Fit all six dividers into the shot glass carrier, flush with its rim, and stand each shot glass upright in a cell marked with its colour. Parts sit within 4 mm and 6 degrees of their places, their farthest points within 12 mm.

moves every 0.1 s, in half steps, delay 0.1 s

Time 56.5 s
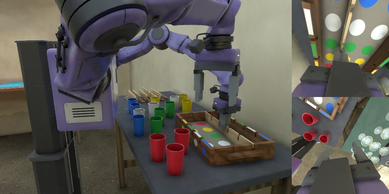C514 R544538378500600500580500440075e489490315 L579588451499599512401501483005e518493483

L500530503499500502500
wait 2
L499518502
L497508503
L497502503
L497498503500500503500
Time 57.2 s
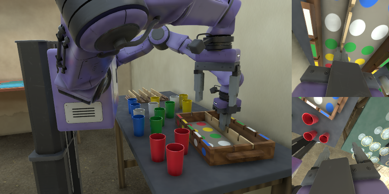C514 R544539378500600500580500440075e489490315 L579588451499599512401501483005e517493483

L497496503
hold
L497496500500500500500
hold
hold
hold
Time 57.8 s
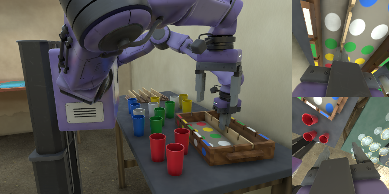C514 R545539378500600500580500440075e489490315 L579588451498599512401500483005e517493483

L497496500500500500537
hold
hold
hold
L502498501
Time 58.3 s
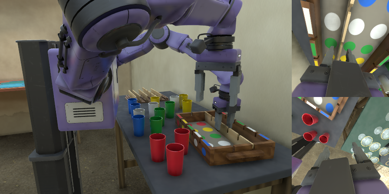C514 R545539378500600500580500440075e489490315 L578587451498599512401500483042e517492483

L500476503
L498448506
L488420526497498500500
L474410554496498499500
L459426589496496499500
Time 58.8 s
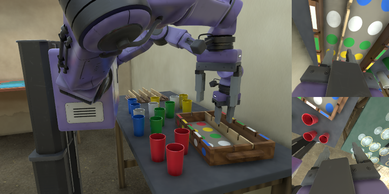C514 R545539378500600500580500440075e489490315 L578580453498599511401500483042e515488485

L447454616494496500500
L440480633494496500500
L436494641494496500500
L435498642494496500500e444456610
L435500642494496500500
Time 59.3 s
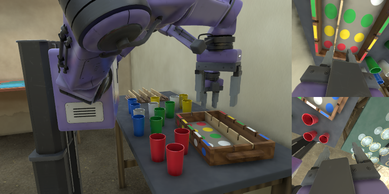C514 R545539378500600500580500440075e489490315 L568572476499600507402500480042e506473502

L435500642494496500500
L433500644
L433500644496496499500
L435500642496496499500
L435500642494496500500
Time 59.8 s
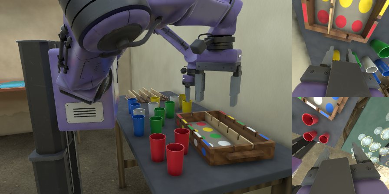C514 R545539378500600500580500440075e489490315 L556571504500600503402501478042e493467523

L435500642496496502500
L433502644496496502500
L433502644497496500500e412518580
L433502644e411522571
L433502644500496500500
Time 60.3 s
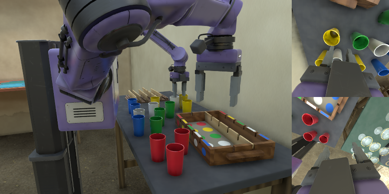C514 R545539378500600500580500440075e489490315 L543571532500600500403500475042e476468540

L433502644502496501500e440498520
L435500645e468476482
L434498646503496503500e489466464
L435496648e498474469
L435496648503494500500e499488486
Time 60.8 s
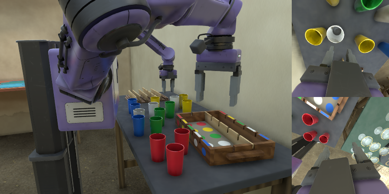C514 R545539378500600500580500440075e489490315 L531571560500600499404500473042e465467544

L435496648e496502505
L435498648e498512514
L435498645502496501500e508516518
L435498645e521522518
L436498643e530526521
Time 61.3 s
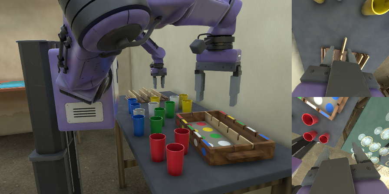C514 R545539378500600500580500440075e489490315 L518571588500600499404500470042e464467545

L436498643e534536525
L437498639e536544532
L445498624e531546532
L455498601e516544533
L470498564e507530525
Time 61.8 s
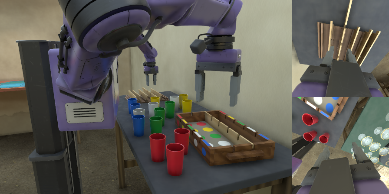C514 R545539378500600500580500440075e489490315 L506570615500600499405499470042e470475550

L484500534
hold
hold
hold
hold
L500518500
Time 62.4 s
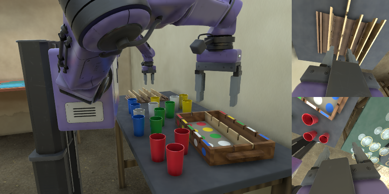C514 R545539378500600500580500440075e489490315 L503570621500600500405500470042e471478553

L501538498500502500500
L501568498
L503588500
L502590501
L500576500
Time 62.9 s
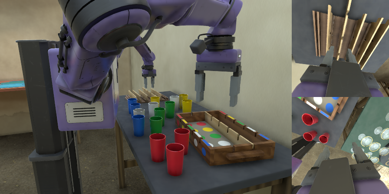C514 R545539378500600500580500440075e489490315 L504579621499600500404499471042e472482556

L500548500501500498500
L498526499
hold
hold
hold
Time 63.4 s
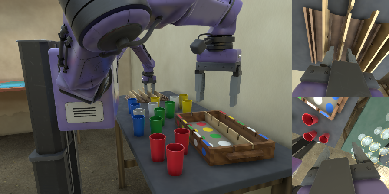C514 R545539378500600500580500440075e489490315 L504589621500600500404500471042e473487558

L500500500
L500500500500500500460
L500498500500500500460
L500498500500500500473
hold
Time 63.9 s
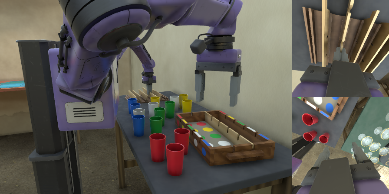C514 R545539378500600500580500440075e489490315 L504589621500600500404500471005e473487558

L500496500
L501474498
L504448493
L512424465
L522412435500502500500
L531422400e508412424
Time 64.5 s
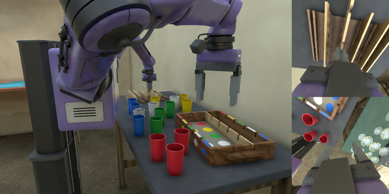C514 R545539378500600500580500440075e489490315 L504583620500600500404500471005e472483556

L540436378500504500500e525414408
L544452364e530422402
L546460359497504500500e526430400
L545464357497504500500
L547464355497504500500
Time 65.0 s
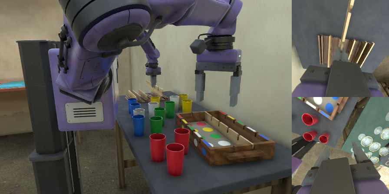C514 R545539378500600500580500440075e489490315 L512570598500600501404501472005e476467539

L546468352499504502500
L546474352499504502500
L548484351499504502500
L549494352497504500500e508476412
L549498352497504500500e511482414
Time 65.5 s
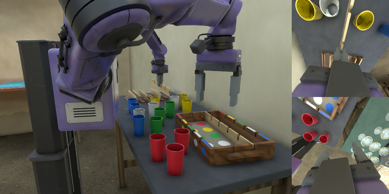C514 R545539378500600500580500440075e489490315 L521565570500600501403500475005e477457520

L548500351497506500500e510486416
L548502351
L549502349500504500500
L549502349500504500500
L549502349
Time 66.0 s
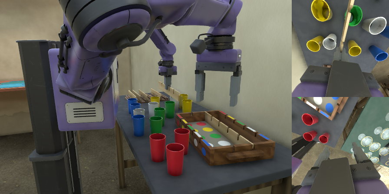C514 R545539378500600500580500440075e489490315 L531564541500600501403500478005e479454504

L546502349497504500500
L548500351497506500500
L548500351
L549500349497506500500
L548502348e513510469
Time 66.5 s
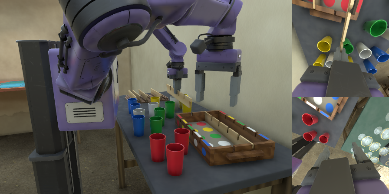C514 R545539378500600500580500440075e489490315 L540564512500600501402500480005e480455490

L549502346498504499500e519510490
L549502349498504499500e527512505
L549504349e537518509
L549508349e550526506
L549516349e560536502
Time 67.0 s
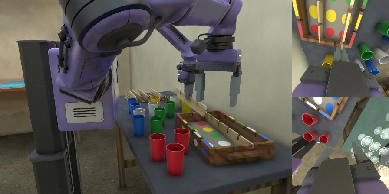C514 R545539378500600500580500440075e489490315 L550565484500600501401500483005e484457485

L549524352e569546497
L548530356e573554489
L541534377e567554484
L533536401e559552487
L520526435
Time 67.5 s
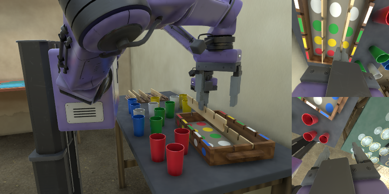C514 R545539378500600500580500440075e489490315 L559569456500600501401500483005e497466484

hold
hold
L501502496
hold
hold
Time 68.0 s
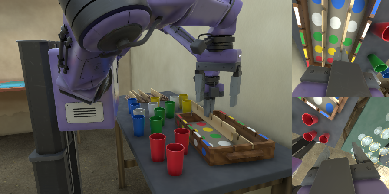C514 R545539378500600500580500440075e489490315 L562573448500600500401500483005e502471483

L500508500
L500518500
L500532500
L500542500e521522503
L500548500e528526511
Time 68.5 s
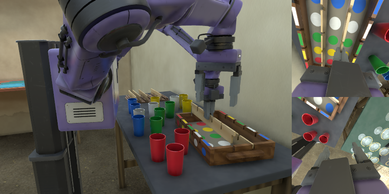C514 R545539378500600500580500440075e489490315 L562576448500600501401500483005e503472482

L500548500
L500538500
L498530499
L498526499
L498530499
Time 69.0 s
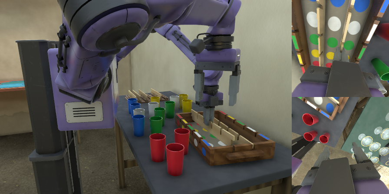C514 R544538378500600500580500440075e489490315 L562582448501600499401501484005e506475484

hold
L498530499
L501518498499500502500
hold
hold
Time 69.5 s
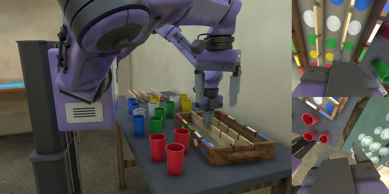C514 R545539378500600500580500440075e489490315 L561584448500600500401500483005e507476483

hold
L504512498
L504516498
L504520498
L506520500
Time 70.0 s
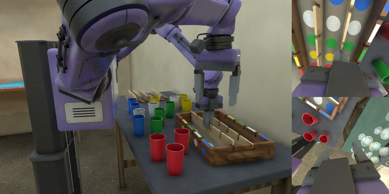C514 R544539378500600500580500440075e489490315 L561585448500600500401500484005e508477483

hold
hold
L504512498
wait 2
L504514498
L503518500503498500500
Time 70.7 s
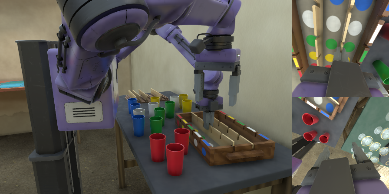C514 R544539378500600500580500440075e489490315 L562586448500600499401500484005e508478484

L503520500
L501522498e508512497
L501524498503500500500e511514502
L500524500e513516506
L502522501502500501500
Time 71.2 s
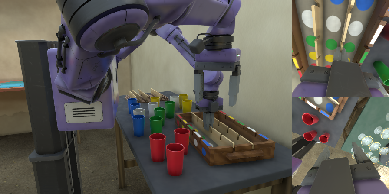C514 R544539378500600500580500440075e489490315 L562587448500600501401500483005e509478483

hold
hold
L503518500
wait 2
L502522501
L502526501500498500500
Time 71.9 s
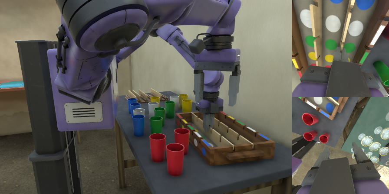C514 R544539378500600500580500440075e489490315 L562588448500600503401500484005e509479483

L502528501
L502530501
hold
hold
L502518501
L502508501
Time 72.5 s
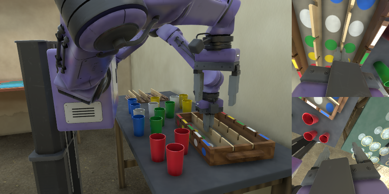C514 R544538378500600500580500440075e489490315 L562588448500600503401501483005e510480483

L502502501
L502498501
L502496501
L502496501500500500500
hold
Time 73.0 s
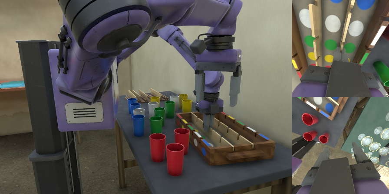C514 R545539378500600500580500440075e489490315 L562588448499600503401500483005e509479483

hold
hold
L500496500500500500537
hold
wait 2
L500498500
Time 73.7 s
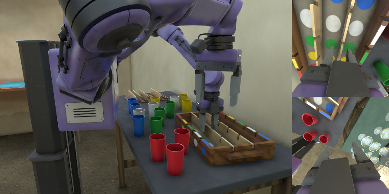C514 R545539378500600500580500440075e489490315 L562588448499600503401500483042e509479483

L499476502
L499450507
L492420527498498499500
L484408555
L477426591
